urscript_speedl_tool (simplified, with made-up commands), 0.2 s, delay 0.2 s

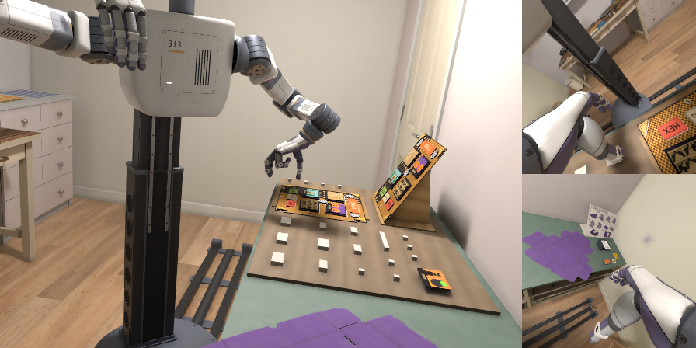R -228 39 806, 0 100 0, 52 0 -86, 96, tips 15 -12 123, 21 106 124, 4 106 125, -13 107 122, -28 104 102. L 114 373 1395, 0 100 0, 99 0 -11, 75, tips 14 -2 125, 24 -92 125, 6 -92 125, -10 -40 66, -21 -39 59. Base. Camera 517, 3 26 96, 99 -10 0

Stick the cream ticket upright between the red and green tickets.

halt
